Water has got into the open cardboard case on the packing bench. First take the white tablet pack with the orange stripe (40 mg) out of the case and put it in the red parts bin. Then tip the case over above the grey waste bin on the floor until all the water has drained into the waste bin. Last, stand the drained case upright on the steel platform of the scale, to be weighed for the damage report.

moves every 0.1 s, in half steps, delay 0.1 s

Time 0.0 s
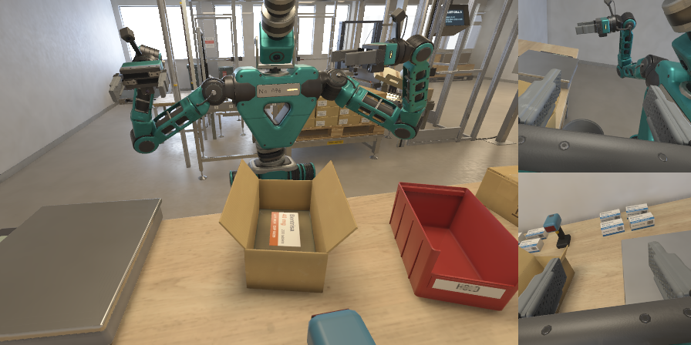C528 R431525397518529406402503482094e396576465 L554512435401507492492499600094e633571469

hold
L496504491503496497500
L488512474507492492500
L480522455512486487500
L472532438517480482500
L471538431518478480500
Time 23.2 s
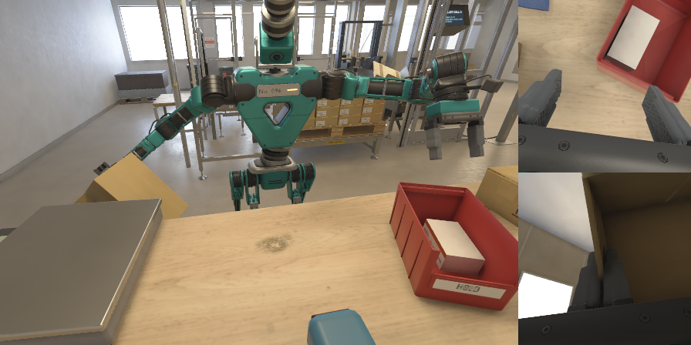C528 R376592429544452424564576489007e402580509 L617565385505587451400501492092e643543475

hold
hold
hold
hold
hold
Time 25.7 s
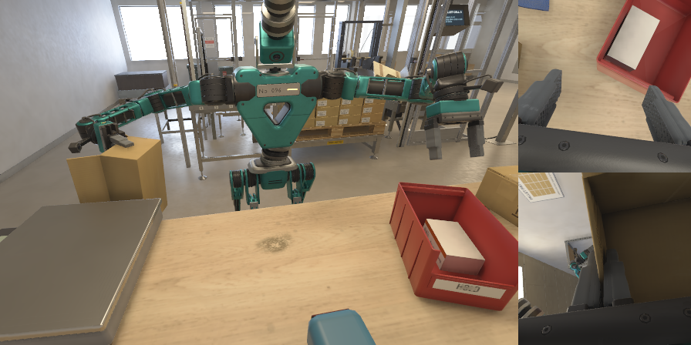C528 R404567423584514447485599503007e394553516 L617565385505587451400501492092e643542475

R489472488503498534500
R486472485503500534500
R486472485501500535500
R486472483501500535500
R486472481504502536500e490476484
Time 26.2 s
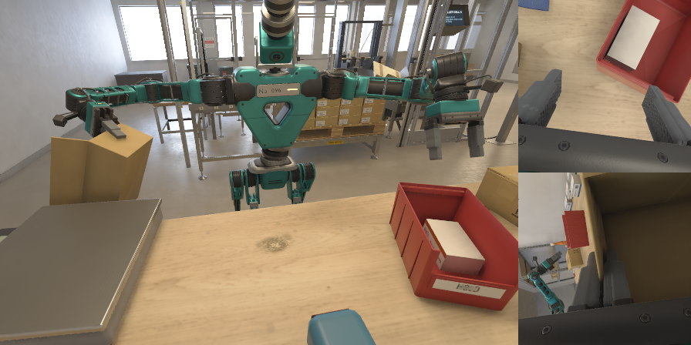C528 R400559419573545448450587506007e391541514 L617565385505587451400501492092e643542475

R486474481502502536500
R488474480501500535500
R489474476501500535500
R492478473501500535500
R497482466501500535500
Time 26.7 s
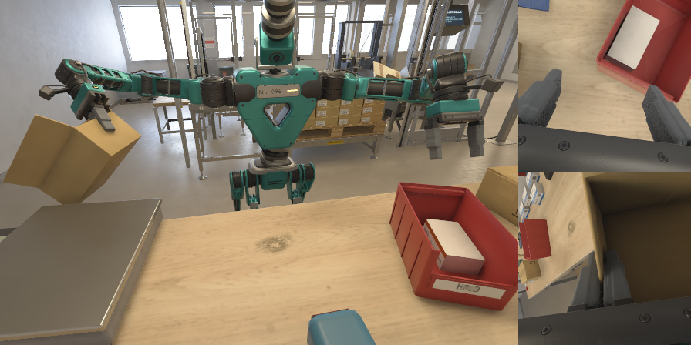C528 R396552413552569449424564509007e389534508 L617565385505587451400501492092e643543475

R503486456503498534500
R509492447503498534500
R516500439501496533500e486492434
R528510429500492529500e485504423
R538518418500492527500
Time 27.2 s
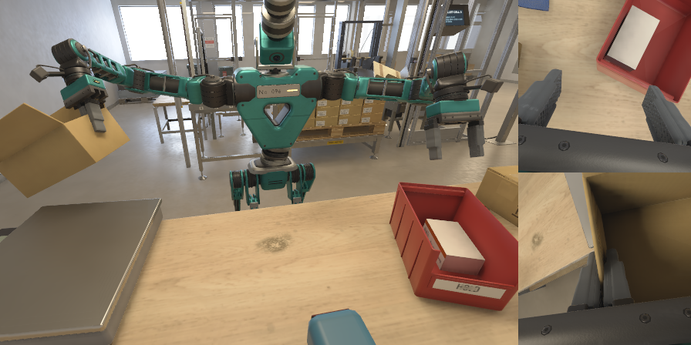C528 R398550401531582452409540508007e386531496 L617565385505587451400501492092e643543475

R545526417501492524500
R550526418500492520500
R552530419498492519500
R554532421498490519500
R559532424500492518500
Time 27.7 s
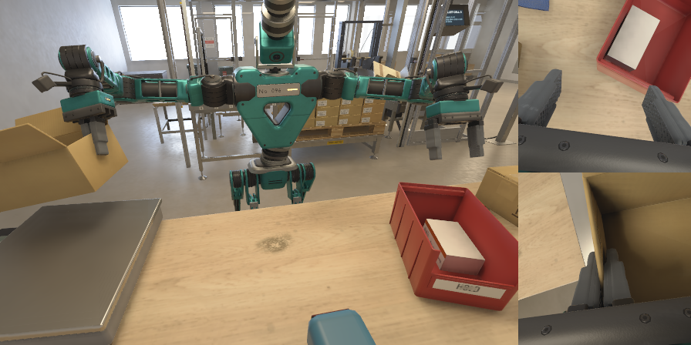C528 R412558376516588455401517500007e386537464 L617565385505587451400501492092e643542475

R562534425499492516500
R562534429498492517500
R558536436498494517500
R541544454498496511500
R521552475499496506500
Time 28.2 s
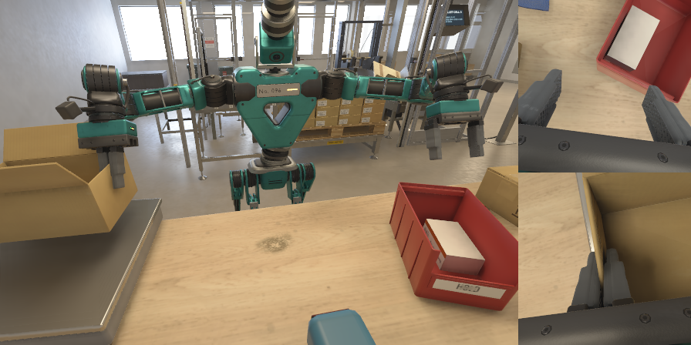C528 R426566358506589455400503493007e394544445 L617565385505587451400501492092e643542475

R507548492
R502534500
R500524500
R498518500
R498510502
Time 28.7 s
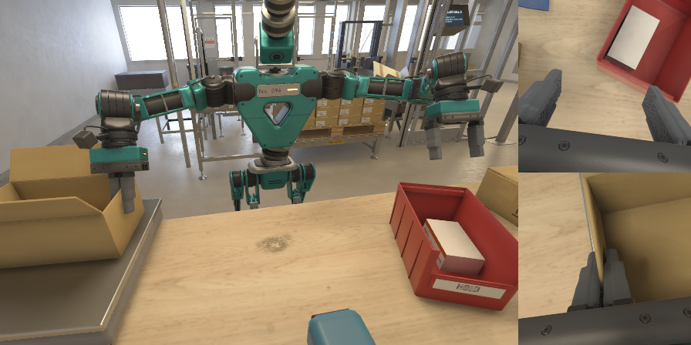C528 R430578355505589455400501491007e395548443 L617565385505587451400501492092e643542475

hold
hold
hold
R500502500500500500515
hold
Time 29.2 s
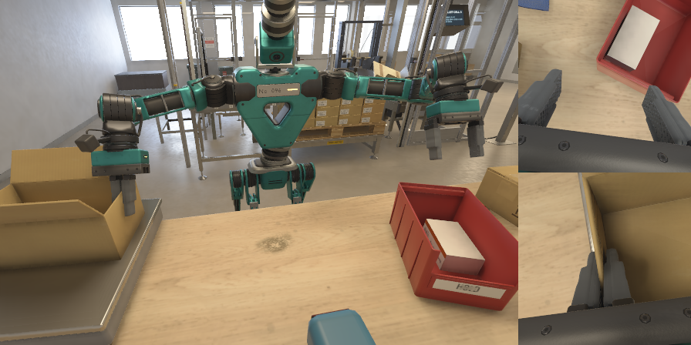C528 R429579355504589455400500491007e395548443 L617565385505587451400501492092e643542475

hold
hold
R500500500500502500506
R500486500
R500468502500500500515
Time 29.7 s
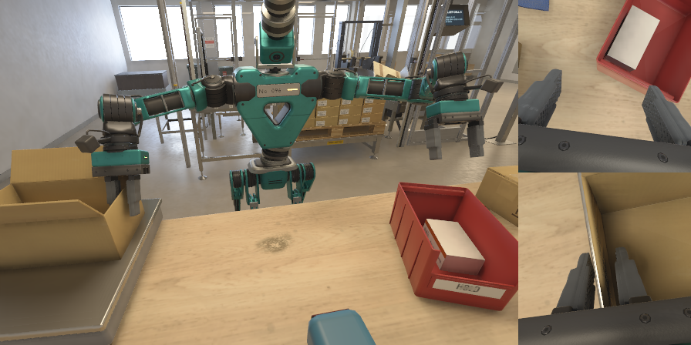C528 R429579355504589455400500492028e395548443 L617565385505587451400501492092e643542475

R501442504
R501418506500500500520e507474484
R510412516
R525424538500500500518
R539442557
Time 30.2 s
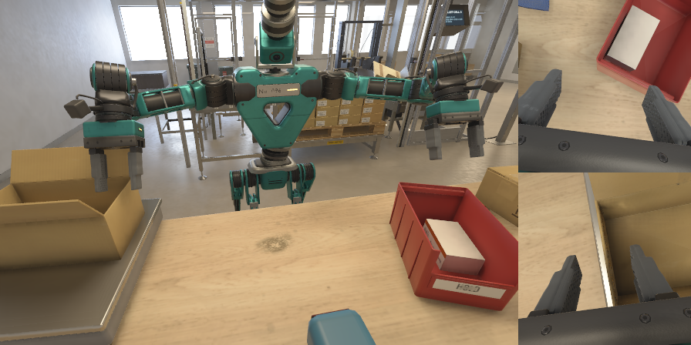C528 R430562357504589455400500492057e396543441 L617565385505587451400501492092e643543475

R548460571502500500516
R553470576
R556474578500500500512
R553476575500500500500
R547480566502500500503
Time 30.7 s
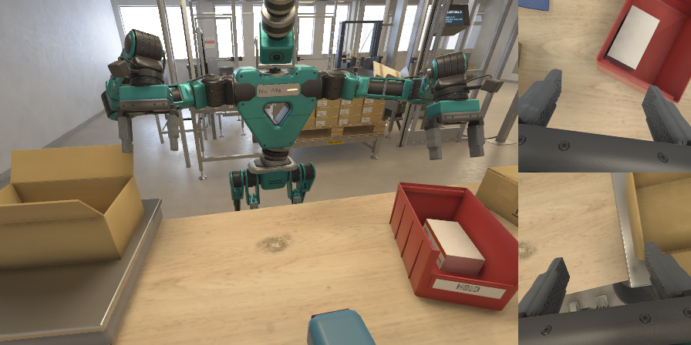C528 R443550376504589455400500492091e395540442 L617565385505587451400501492092e643543475

R537484549
R525490531
R514496515
hold
R500500502
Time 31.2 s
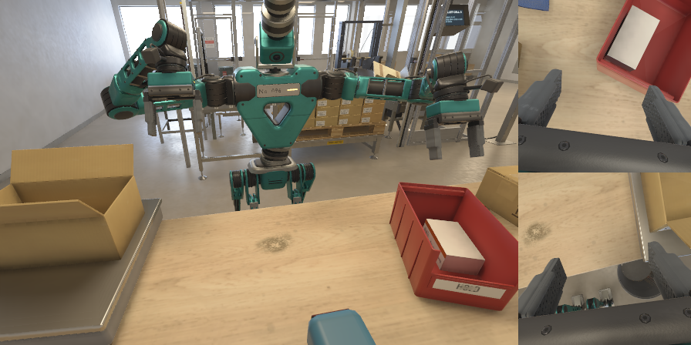C528 R452546388504589455400500492094e396539440 L617565385505587451400501492092e643543475

hold
hold
hold
hold
hold
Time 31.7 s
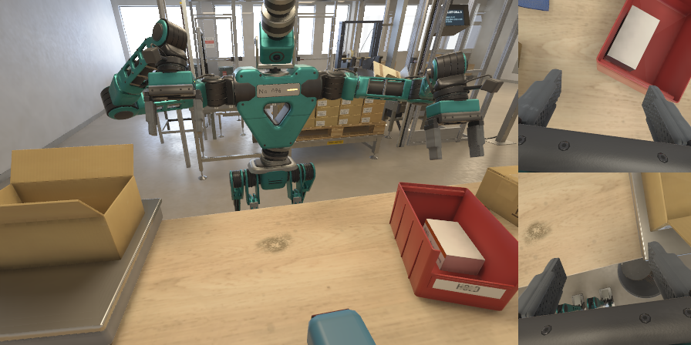C528 R452546388504589455400500492094e396539440 L617565385505587451400501492092e643543475

hold
hold
hold
hold
hold
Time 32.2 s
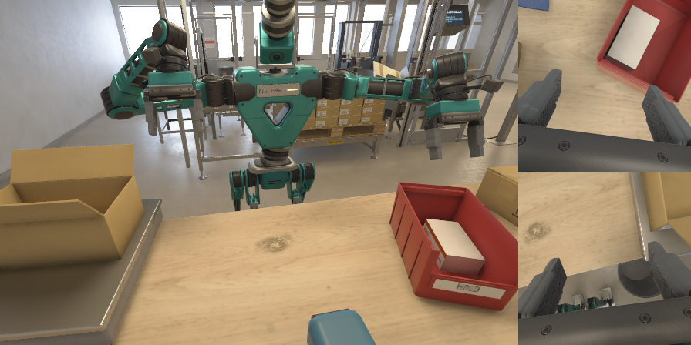C528 R452546388504589455400500492094e396539440 L617565385505587451400501492092e643543475

hold
hold
hold
hold
hold
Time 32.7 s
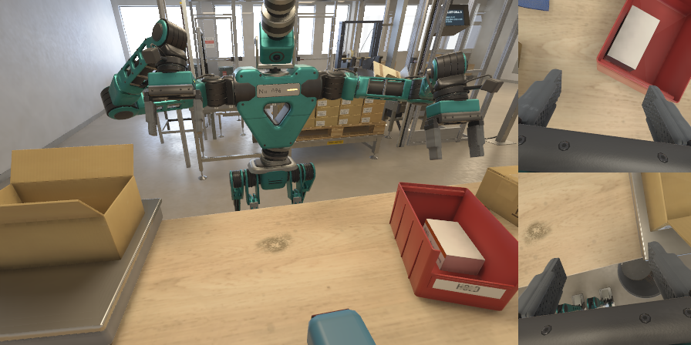C528 R452546388504589455400500492094e396539440 L617565385505587451400501492092e643543475

hold
hold
hold
hold
hold
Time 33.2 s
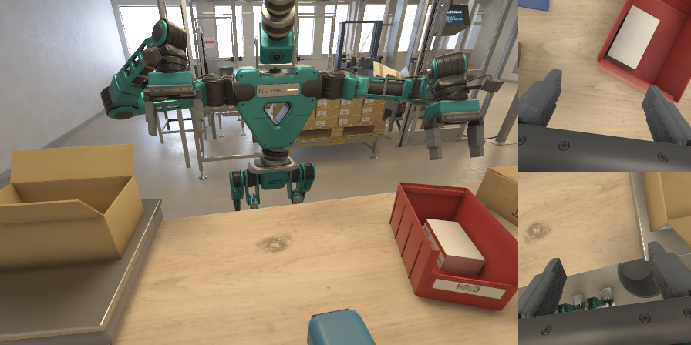C528 R452546388504589455400500492094e396539440 L617565385505587451400501492092e643543475

hold
hold
hold
hold
hold
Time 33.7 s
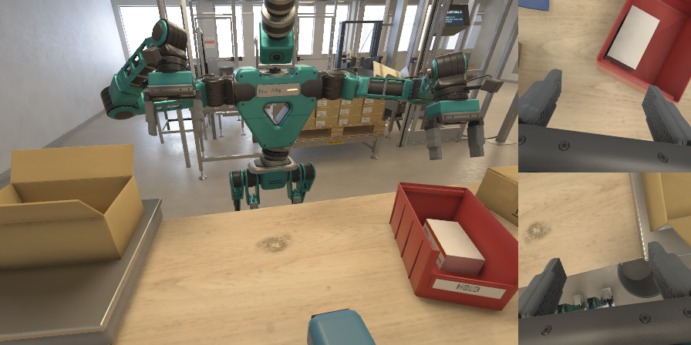C528 R452546388504589455400500492094e396539440 L617565385505587451400501492092e643543475

done
